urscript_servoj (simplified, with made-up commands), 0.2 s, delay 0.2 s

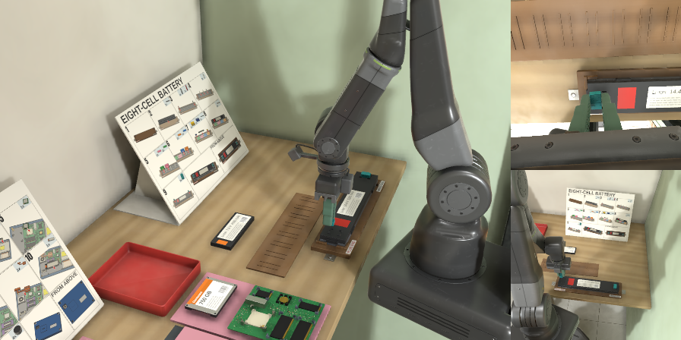R joints -25 25 129 0 26 5, 317 50 78, 1 1 -100, 33 -94 0, 15. Torso joints 456. Base. Camera -291 1043 842, 56 -67 -49, -77 -64 -1
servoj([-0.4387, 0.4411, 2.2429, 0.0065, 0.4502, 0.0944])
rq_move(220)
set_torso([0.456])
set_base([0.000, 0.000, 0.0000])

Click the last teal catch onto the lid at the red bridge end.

servoj([-0.4197, 0.4771, 2.2851, 0.0028, 0.3806, 0.1311])
rq_move(236)
